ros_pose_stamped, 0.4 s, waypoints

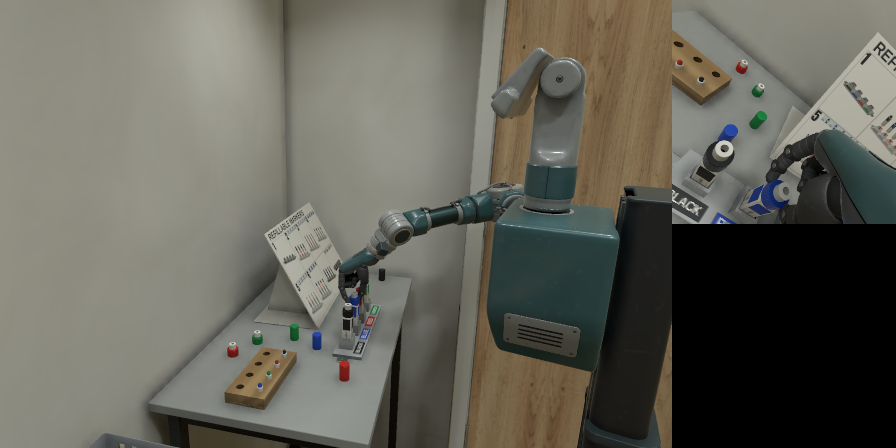R 503 -221 111, -1 0 -100, 97 26 -1, 2, tips 1 34 124, 30 58 125, 7 45 69, -10 42 62, -22 41 56. Base. Camera 1 799 617, 46 -85 -26, -88 -48 1
pose: {position: {x: 0.5032, y: -0.2206, z: 0.1112}, orientation: {x: -0.609, y: -0.793, z: 0.003, w: 0.001}}
gripper: {position: 0.0025}
thumb: {thumb_x: 0.0007, thumb_y: 0.0336, thumb_z: 0.1238}
index: {index_x: 0.0299, index_y: 0.0576, index_z: 0.1248}
middle: {middle_x: 0.0067, middle_y: 0.0447, middle_z: 0.0695}
ring: {ring_x: -0.0096, ring_y: 0.0416, ring_z: 0.0618}
little: {little_x: -0.0218, little_y: 0.0407, little_z: 0.0560}
base: {forward: 0.0000, left: 0.0000, turn_left: 0.000}

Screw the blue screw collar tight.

pose: {position: {x: 0.5031, y: -0.2209, z: 0.1112}, orientation: {x: -0.609, y: -0.793, z: 0.003, w: 0.001}}
gripper: {position: 0.0000}
thumb: {thumb_x: 0.0147, thumb_y: 0.0437, thumb_z: 0.1228}
index: {index_x: 0.0213, index_y: 0.0455, index_z: 0.1204}
middle: {middle_x: 0.0067, middle_y: 0.0446, middle_z: 0.0686}
little: {little_x: -0.0216, little_y: 0.0408, little_z: 0.0561}
